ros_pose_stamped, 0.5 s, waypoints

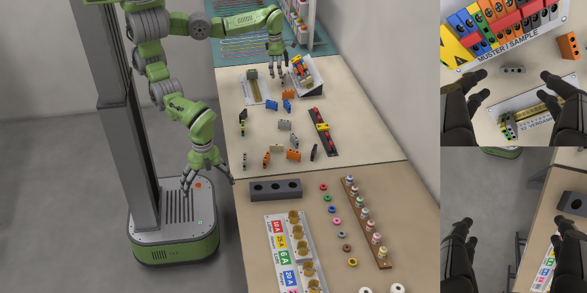R 221 -561 142, 0 0 -100, 98 22 0, 126, tips 18 -74 147, 18 74 147, -18 74 147, -18 -74 147. L 584 171 76, 13 -6 -99, -43 -90 -1, 85, tips 18 50 146, 18 -50 147, -18 -49 146, -18 49 146. Base. Camera 256 -1462 1057, 1 76 -65, 99 -8 -7
right_pose: {position: {x: 0.2213, y: -0.5612, z: 0.1418}, orientation: {x: -0.626, y: -0.780, z: -0.001, w: 0.001}}
right_gripper: {position: 0.1261}
right_thumb: {thumb_x: 0.0184, thumb_y: -0.0739, thumb_z: 0.1467}
right_index: {index_x: 0.0184, index_y: 0.0737, index_z: 0.1467}
right_middle: {middle_x: -0.0184, middle_y: 0.0737, middle_z: 0.1467}
right_ring: {ring_x: -0.0184, ring_y: -0.0737, ring_z: 0.1467}
left_pose: {position: {x: 0.5844, y: 0.1714, z: 0.0761}, orientation: {x: 0.973, y: -0.220, z: 0.070, w: 0.013}}
left_gripper: {position: 0.0846}
left_thumb: {thumb_x: 0.0182, thumb_y: 0.0502, thumb_z: 0.1464}
left_index: {index_x: 0.0184, index_y: -0.0504, index_z: 0.1465}
left_middle: {middle_x: -0.0184, middle_y: -0.0493, middle_z: 0.1464}
left_ring: {ring_x: -0.0184, ring_y: 0.0493, ring_z: 0.1464}
base: {forward: 0.0000, left: 0.0000, turn_left: 0.000}

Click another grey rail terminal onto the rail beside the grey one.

right_pose: {position: {x: 0.2203, y: -0.5614, z: 0.1418}, orientation: {x: -0.626, y: -0.780, z: -0.002, w: 0.001}}
right_index: {index_x: 0.0184, index_y: 0.0736, index_z: 0.1467}
right_middle: {middle_x: -0.0184, middle_y: 0.0736, middle_z: 0.1467}
right_ring: {ring_x: -0.0184, ring_y: -0.0736, ring_z: 0.1467}
left_pose: {position: {x: 0.5856, y: 0.1707, z: 0.0635}, orientation: {x: 0.972, y: -0.222, z: 0.074, w: 0.013}}
left_gripper: {position: 0.0802}
left_thumb: {thumb_x: 0.0182, thumb_y: 0.0472, thumb_z: 0.1464}
left_index: {index_x: 0.0184, index_y: -0.0474, index_z: 0.1465}
left_middle: {middle_x: -0.0184, middle_y: -0.0463, middle_z: 0.1464}
left_ring: {ring_x: -0.0184, ring_y: 0.0463, ring_z: 0.1464}
base: {forward: 0.0000, left: 0.0002, turn_left: 0.000}
